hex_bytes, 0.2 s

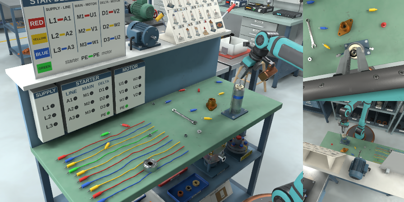R 464 588 1343, -27 91 32, 76 0 65, 16. Base. Camera 811, 1 48 87, 100 -2 0

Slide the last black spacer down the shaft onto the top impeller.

7DB80384F800800800E91800800800
